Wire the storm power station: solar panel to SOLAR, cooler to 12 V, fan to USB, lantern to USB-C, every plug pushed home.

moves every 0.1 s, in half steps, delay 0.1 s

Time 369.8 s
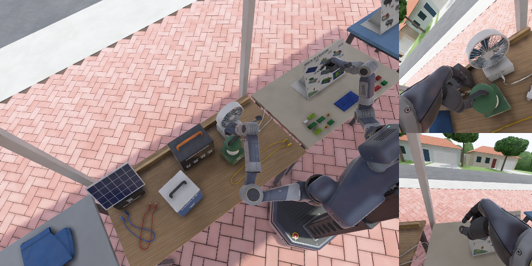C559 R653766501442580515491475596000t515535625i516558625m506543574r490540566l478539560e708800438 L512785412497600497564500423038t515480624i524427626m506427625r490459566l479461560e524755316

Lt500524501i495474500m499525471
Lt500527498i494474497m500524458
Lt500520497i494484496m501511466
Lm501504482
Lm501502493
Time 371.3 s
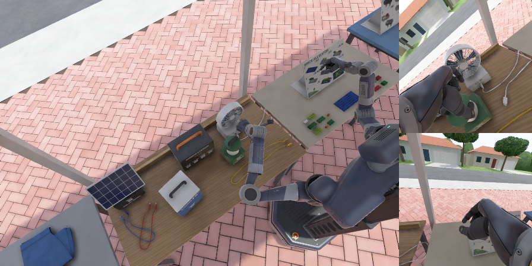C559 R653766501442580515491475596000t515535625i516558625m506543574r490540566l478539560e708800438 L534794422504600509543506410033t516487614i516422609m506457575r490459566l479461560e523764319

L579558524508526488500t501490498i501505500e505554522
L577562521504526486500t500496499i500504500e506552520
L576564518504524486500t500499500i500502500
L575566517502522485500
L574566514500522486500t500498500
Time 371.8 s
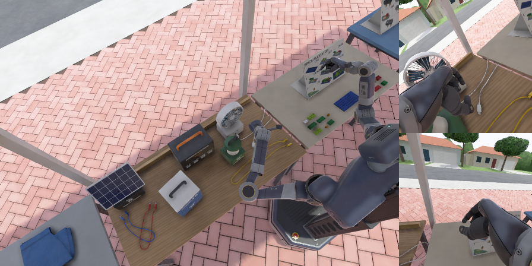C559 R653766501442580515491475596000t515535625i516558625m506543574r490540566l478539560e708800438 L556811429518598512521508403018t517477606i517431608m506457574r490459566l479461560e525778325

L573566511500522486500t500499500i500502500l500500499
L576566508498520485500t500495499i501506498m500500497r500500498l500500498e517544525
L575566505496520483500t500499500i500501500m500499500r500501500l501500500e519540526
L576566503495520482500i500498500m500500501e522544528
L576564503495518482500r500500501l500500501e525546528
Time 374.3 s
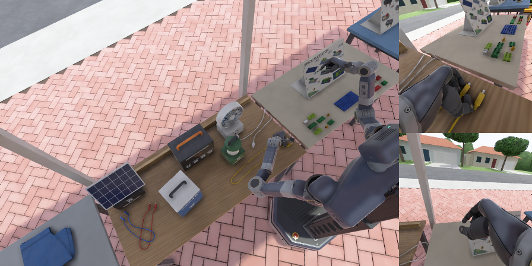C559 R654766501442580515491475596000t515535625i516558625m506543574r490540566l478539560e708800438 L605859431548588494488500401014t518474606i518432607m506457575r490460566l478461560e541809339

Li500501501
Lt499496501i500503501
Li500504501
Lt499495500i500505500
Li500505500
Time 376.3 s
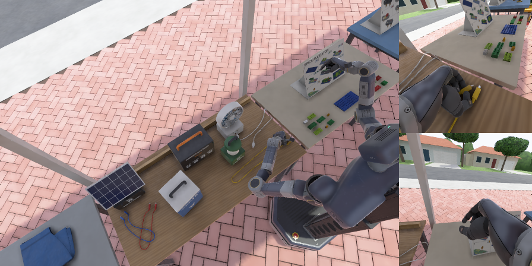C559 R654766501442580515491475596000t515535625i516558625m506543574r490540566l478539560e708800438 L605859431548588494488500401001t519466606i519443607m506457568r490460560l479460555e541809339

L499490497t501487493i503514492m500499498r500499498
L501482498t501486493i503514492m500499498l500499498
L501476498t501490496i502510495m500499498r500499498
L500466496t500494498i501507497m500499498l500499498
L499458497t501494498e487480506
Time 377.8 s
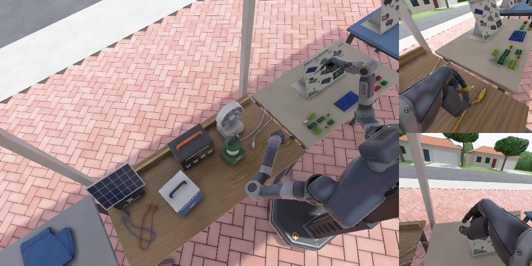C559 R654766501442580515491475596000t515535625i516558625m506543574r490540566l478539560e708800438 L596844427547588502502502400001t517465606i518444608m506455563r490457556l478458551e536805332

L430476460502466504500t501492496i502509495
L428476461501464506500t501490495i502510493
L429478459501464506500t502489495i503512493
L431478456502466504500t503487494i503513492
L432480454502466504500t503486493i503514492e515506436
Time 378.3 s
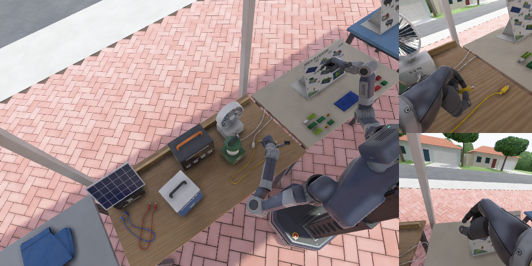C559 R654766501442580515491475596000t515535625i516558625m506543574r490540566l478539560e708800438 L576838418539590519535505406001t517465606i518444608m506455563r490457556l478458551e536807312

L433484453501466503500i503514491e518502443
L436486452499464502500e521506445
L437486450499464502500e525508450
L440486450499466502500e526508452
L440488450500466500500e526506455
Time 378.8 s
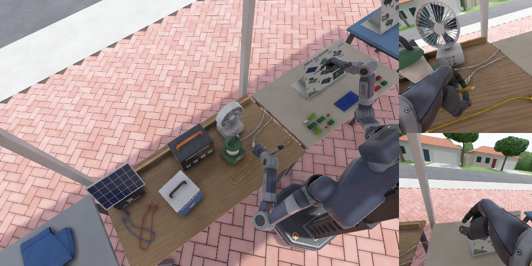C559 R654766501442580515491475596000t515535625i516558625m506543574r490540566l478539560e708800438 L558834405529591531564506423000t517465606i519444608m506455563r490457556l478458551e542809295

L437490450498464499500t502488494i502512493e525504461
L434490451498464499500t502489494i502511493e523504467
L434492455500464500500t502488494i502512493e522504473
L431494459500464500500t502492496i501508495r500499499
L427496463498464499500t502494497i501506496
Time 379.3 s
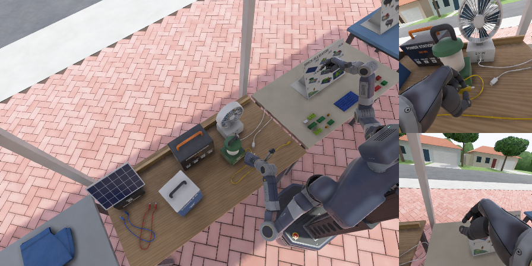C559 R653766501442580515491475596000t515535625i516558625m506543574r490540566l478539560e708800438 L539832393517590539586506449000t517465606i519444608m506455563r490457556l478458551e549811284

L422500467499466497500
L420502470499466497500e502502501
L418504472499464497500e496500507
L416506475501464498500e492502512
L415508477501464498500e489502517
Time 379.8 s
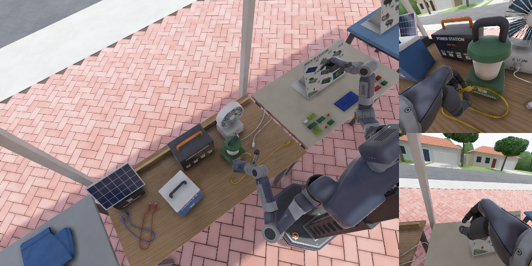C559 R653766501442580515491475596000t515535625i516558625m506543574r490540566l478539560e708800438 L517832385506590543598503480001t517465606i518444608m506455563r490457555l478458551e552812283

L414510478502464497500e486502522
L412514482502464497500t501493497i501508496e483500527
L409520487501464498500t501494497i501507496e480498532
L407524490501464498500t501493497e475496539
L406528495503466499500t502492496i502509495e473496542
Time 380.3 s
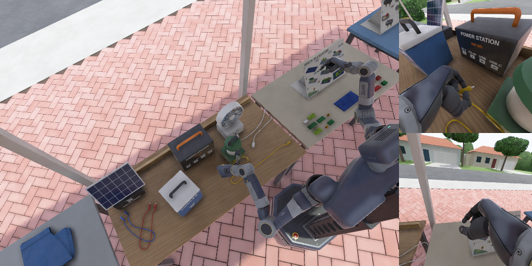C559 R653766501442580515491475596000t515535625i516558625m506543574r490540566l478539560e708800438 L491836381494590544599499514001t517465606i518444608m506455563r490457555l478458551e548812289

L407532497504466498500t502490495i502510494e473494547
L407532497504466498500t502489494i503512493e469490552
L413530499503470499500t502487494i503513492e471486553
L425526499503474499500t502486493i503514491e475486550
L446518499502480501500e480488542
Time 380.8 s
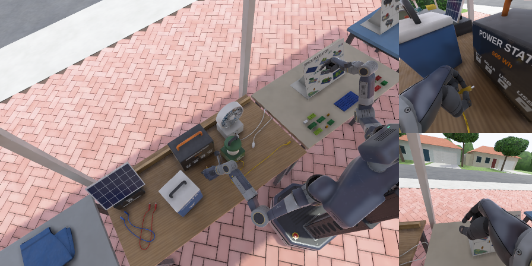C559 R653766501442580515491475596000t515535625i516558625m506543574r490540566l478539560e708800438 L466845380484589543590496543000t517465605i519444608m506455563r490457555l478458551e540809301

L465512499500486500500e486490529
L484504499500492500500
Lt502490495i502510494
L501498498t501494498i501507497m500500499
hold
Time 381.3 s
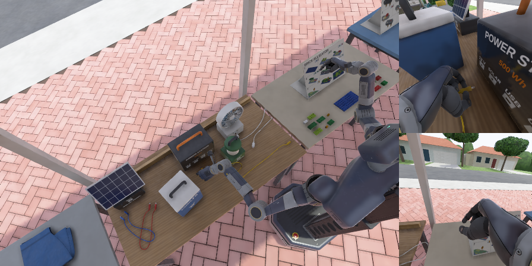C559 R653766501442580515491475596000t515535625i516558625m506543574r490540566l478539560e708800438 L459848380480589542586495551001t517465606i520444608m506455563r490457555l478458551e537807307

Li500507496
Lt502494497
L501498503
L491500513500496500500
L483502527502490501500
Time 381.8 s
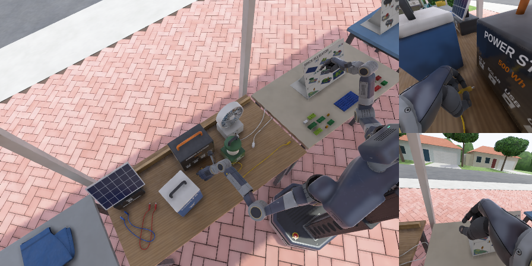C559 R653766501442580515491475596000t515535625i516558625m506543574r490540566l478539560e708800438 L459848381480589542586495551001t517465606i519444608m506455562r490457555l478458551e537807308

L478504534502488501500
L478504534500488500500
L480500528499492502500
L484498521t501493497m500500501
L492498512500498500500t501494497
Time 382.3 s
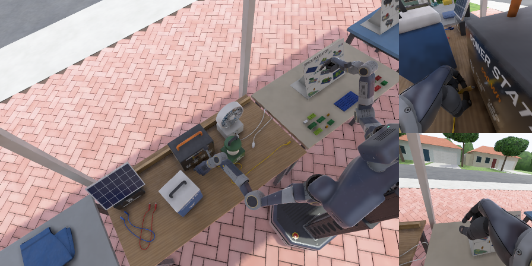C559 R653766501442580515491475596000t515535625i516558625m506543574r490540566l478539560e708800438 L452849390476589540581496559001t518465606i519444608m506455562r490457555l478458551e534804320

hold
hold
hold
L498498499502506501500
L496498502502512501500
L495498504
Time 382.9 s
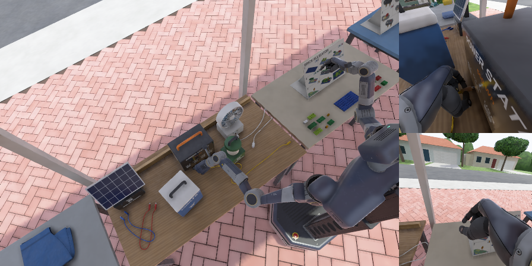C559 R653766501442580515491475596000t515535625i516558625m506543574r490540566l478539560e708800438 L452849391476588540582495558001t517465606i519444608m506455563r490457555l478458551e533803322

L496498507500504500500
L496498507
L496498507
Lt502493497
Lt502492496i501509495
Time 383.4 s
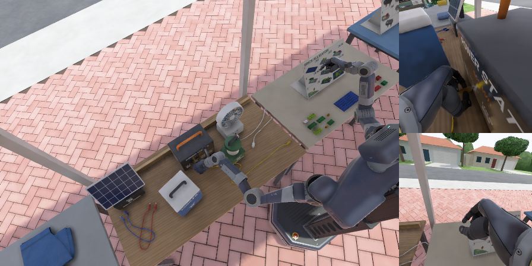C559 R653766501442580515491475596000t515535625i516558625m506543574r490540566l478539560e708800438 L450849392478588541584495554001t517465606i519444608m506455563r490457555l478458551e533802323

Lt503490495i502510494
Lt503489494i502511493
Lt503487493i502513492
Lt503486493i500514491
hold
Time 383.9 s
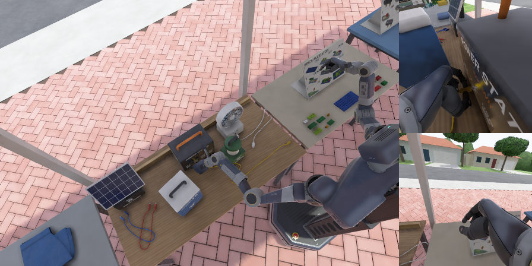C559 R653766501442580515491475596000t515535625i516558625m506543574r490540566l478539560e708800438 L450849392478588541584495554001t517465605i521444608m506455563r490457555l478458551e533802324

hold
hold
L504496509t504483490i503516489
L505494515t505478486i504521484
L504492517497502505500e495490511
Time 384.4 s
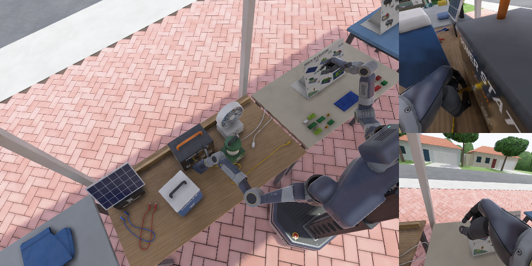C559 R653766501442580515491475596000t515535625i516558625m506543574r490540566l478539560e708800438 L450849393478588541584495554000t516465605i519444608m506455563r490457555l478458551e533802324

L503492514496502510500t505477485i505522483
L503492514497502508500i505523483
Lt504477485
L501494513502502501500
L501494513505502496500
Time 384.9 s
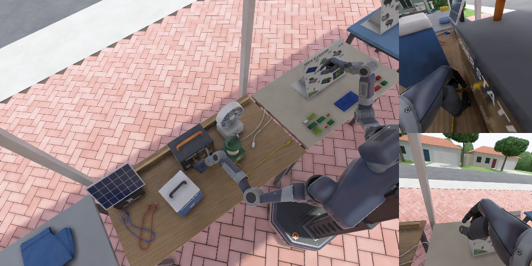C559 R653766501442580515491475596000t515535625i516558625m506543574r490540566l478539560e708800438 L450849393474589539584500555000t516464606i518443609m506455563r490457555l478458551e533801324

L502496511509502489500
L501498513514502483500
L501498513516502479500
L501498513515504481500
hold
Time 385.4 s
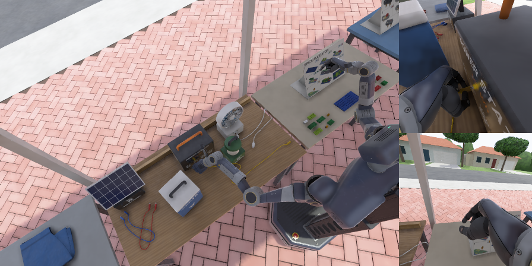C559 R653766501442580515491475596000t515535625i516558625m506543574r490540566l478539560e708800438 L450849394485587546582485555000t515464605i519443609m506455563r490457555l478458551e532800325

L504496512498502503500
L504494512489502517500
L506494513485502524500
L503494514489502517500
hold
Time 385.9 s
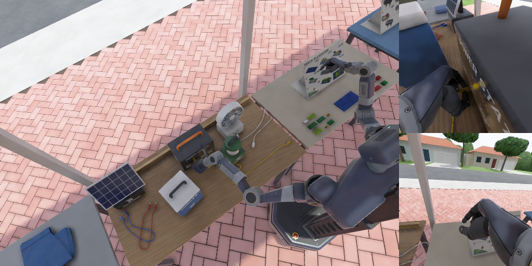C559 R653766501442580515491475596000t515535625i516558625m506543574r490540566l478539560e708800438 L450849394481588543583492555000t515464605i519443609m506455563r490457555l478458551e533801325

hold
L504496512501502503500
hold
hold
L506492516497502505500
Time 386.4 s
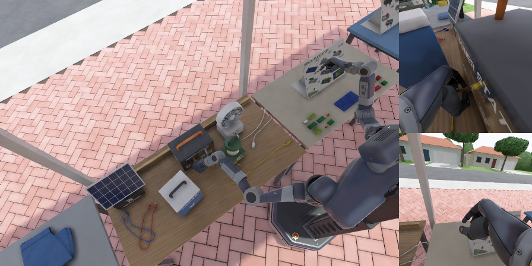C559 R653766501442580515491475596000t515535625i516558625m506543574r490540566l478539560e708800438 L450849393478588541584495555000t515464605i519443609m506455563r490457555l478458551e533801325

L509490520495502508500
L510488521496504510500
L508488521497504508500t506477485i506524482e496490510
L508488521
L508488521502504501500
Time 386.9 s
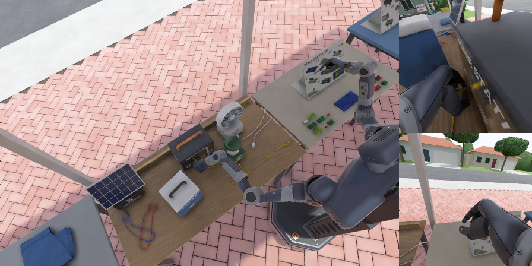C559 R653765501443580515491475596000t515535625i516558625m506543574r490540566l478539560e708800438 L450848394473589537583502555000t515463606i518443609m506455563r490457555l478458551e533801325

L506490520505504496500i506525480
L504492519509504494500
L504494519512504489500
L505496518514504483500
L505496515516504479500
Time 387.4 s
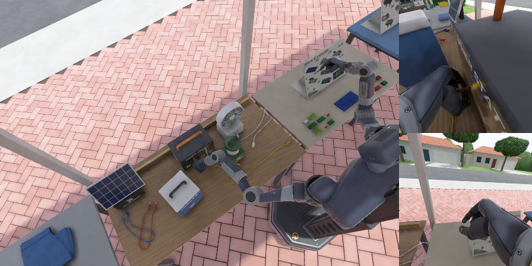C559 R653766501443580515491475596000t515535625i516558625m506543574r490540566l478539560e708800438 L450848394478588542583494555000t516463606i518443609m506455563r490457555l478458551e532800326

L505496515516504479500
L505496515511504486500
L506498513507502493500
L506498513501502503500
L506498513491502513500
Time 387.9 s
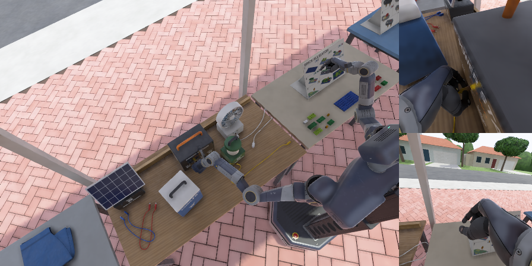C559 R653765501442580515491475596000t515535625i516558625m506543574r490540566l478539560e708800438 L450849395492586551581476553000t516463606i518443609m506455563r490457555l478458551e532799327

L507498514486502522500
L508496514484502525500
L508494514489502517500
hold
L506494513501504503500
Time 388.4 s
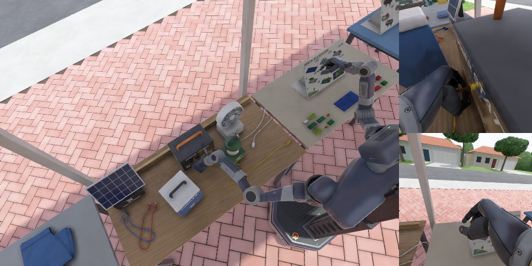C559 R653766501442580515491475596000t515535625i516558625m506543574r490540566l478539560e708800438 L450849395478588541583494555000t517463605i518443609m506455563r490457555l478458551e533801326

hold
hold
L505492518
L506490520
L508490521
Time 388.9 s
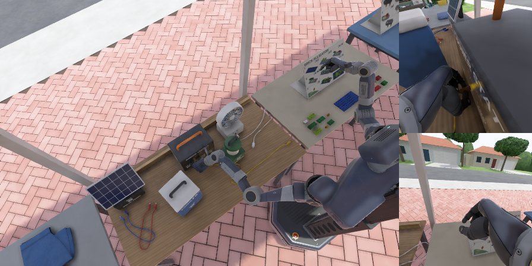C559 R653765501442580515491475596000t515535625i516558625m506543574r490540566l478539560e708800438 L450849395478589541583495555000t517463605i518443609m506455563r490457555l478458551e533801326

hold
L507494519
hold
L505494518
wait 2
L504492519
hold
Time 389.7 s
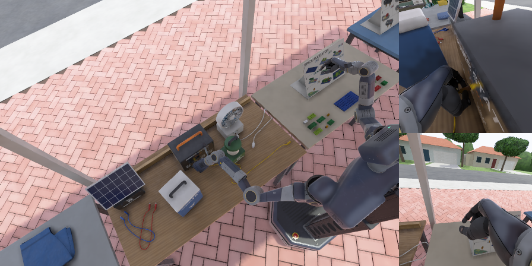C559 R653765501442580515491475596000t515535625i516558625m506543574r490540566l478539560e708800438 L450849395478588541583495555000t516463605i518443609m506455563r490457555l478458551e533801326

L506492520
hold
hold
L507494512
L507496504e497496493
L507496497
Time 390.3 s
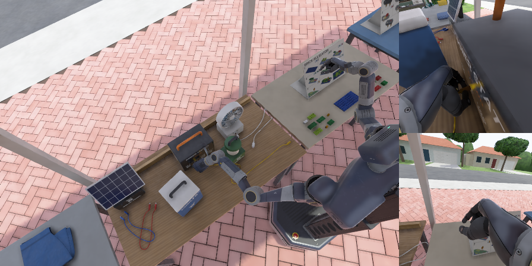C559 R653766501443580515491475596000t515535625i516558625m506543574r490540566l478539560e708800438 L450849395478588542584495555000t517463606i518443609m506455563r490457555l478458551e533801326

L507498493
L506498494
hold
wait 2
Lt501487493i503514492
Lt499500500i500501500
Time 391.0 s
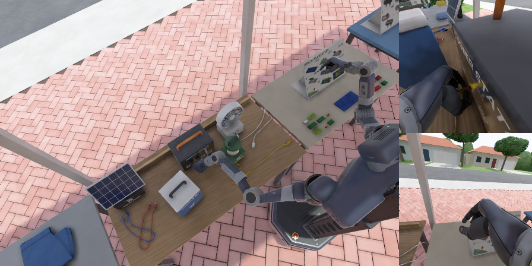C559 R653766501442580515491475596000t515535625i516558625m506543574r490540566l478539560e708800438 L450849394478588542584495554000t518463606i518443609m506455563r490457555l478458551e532801324

Lt500501500i500499500
Lt500503500i500497500
Lt500504500i500497499
Lt499508499i499492498m500501503r500501502l500501501
Lm500501507r501504504l501503503
